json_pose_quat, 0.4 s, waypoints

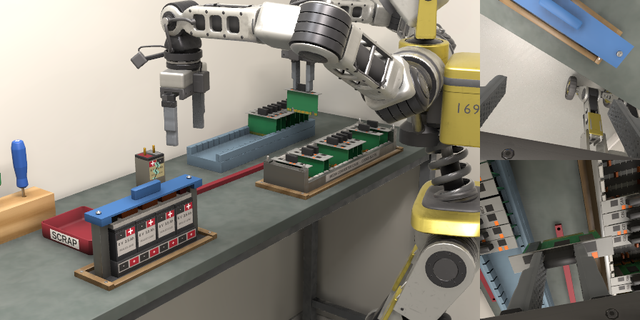R 395 -327 195, 0 -3 -100, -95 32 -1, 31. L 419 381 265, 0 0 -100, 0 -100 0, 110. Base. Camera -183 1695 687, 33 -89 -32, -94 -35 -1
{"right": {"position": [0.395, -0.327, 0.195], "rotation": [0.008, 0.584, -0.812, 0.012], "gripper": 0.031}, "left": {"position": [0.419, 0.381, 0.265], "rotation": [0.000, 1.000, 0.000, 0.000], "gripper": 0.110}, "base": [0.000, 0.000, 0.000]}

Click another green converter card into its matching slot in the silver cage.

{"right": {"position": [0.267, -0.322, 0.177], "rotation": [0.022, 0.584, -0.811, 0.016], "gripper": 0.000}}
